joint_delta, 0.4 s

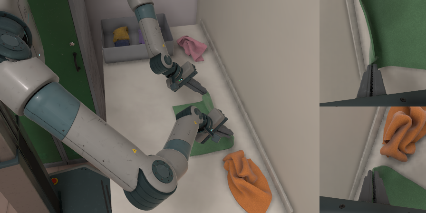R joints 49 43 -83 95 12 -47 -18, 716 -237 93, 70 11 -70, -70 -10 -71, 4. L joints 76 11 -125 87 18 -58 22, 715 8 94, 70 -9 -70, -70 10 -71, 2. Torso joints 938. Base. Camera 258 -855 1029, 20 65 -73, 95 -30 -1

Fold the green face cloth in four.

R505497497497511497494496 L499500500496503505498498 B500500500
